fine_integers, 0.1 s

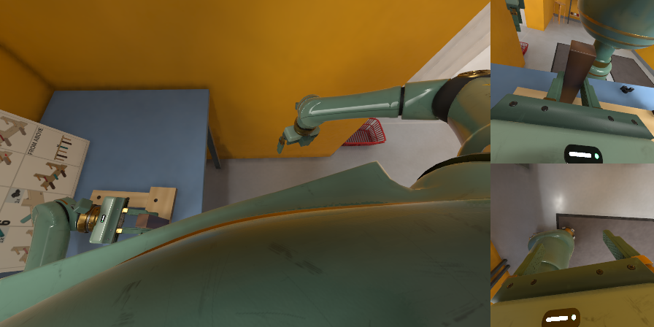R 377 -289 -7, -2 1 -100, 1 -100 -1, 110. L 229 224 97, -33 -89 -31, -94 34 0, 31. Base. Camera 110 4 628, 37 -13 -92, -30 -95 2
37737,-28903,-657,-31349,-151,235,11000,22936,22433,9696,11317,-16118,8182,3100,0,0,0

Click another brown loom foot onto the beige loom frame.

37745,-28900,-662,-31353,-148,233,11000,22927,22455,9655,11398,-16136,8098,5292,-1,0,0
